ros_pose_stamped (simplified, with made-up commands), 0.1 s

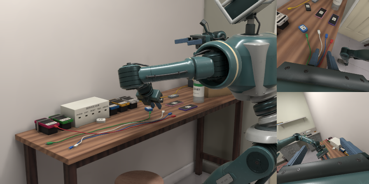R 410 -72 372, 38 92 -7, 92 -38 -5, 110. L 444 89 77, 13 -69 -71, -98 -20 2, 26. Base. Camera -687 1432 599, 66 -71 -25, -73 -68 0
right_pose: {position: {x: 0.4101, y: -0.0725, z: 0.3716}, orientation: {x: -0.618, y: -0.391, z: -0.556, w: 0.394}}
right_gripper: {position: 0.1100}
left_pose: {position: {x: 0.4442, y: 0.0887, z: 0.0767}, orientation: {x: 0.719, y: -0.581, z: 0.289, w: 0.248}}
left_gripper: {position: 0.0261}
base: {forward: 0.0000, left: 0.0000, turn_left: 0.000}

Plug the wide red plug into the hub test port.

right_pose: {position: {x: 0.4102, y: -0.0725, z: 0.3716}, orientation: {x: -0.618, y: -0.391, z: -0.556, w: 0.394}}
left_pose: {position: {x: 0.4328, y: 0.0540, z: 0.0646}, orientation: {x: 0.672, y: -0.633, z: 0.274, w: 0.269}}
